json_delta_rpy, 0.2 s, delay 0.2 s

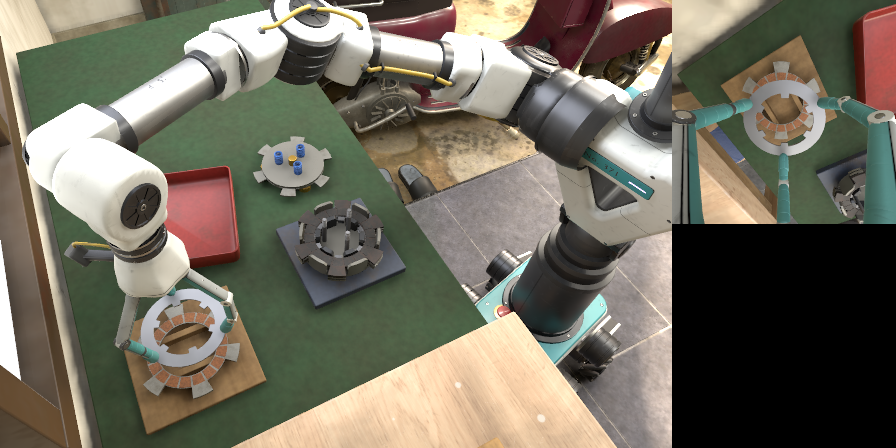R 755 -252 102, 0 0 -100, -96 -29 0, 103, tips 0 -56 199, 51 29 199, -51 29 199. Camera 808 128 787, -39 -44 -81, -77 64 2

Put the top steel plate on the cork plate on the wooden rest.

{"arm": {"position": {"x": -0.8, "y": 0.0, "z": -1.3}, "rotation": {"roll": 0.1, "pitch": 0.1, "yaw": 0.1}, "grip": 0.50}}
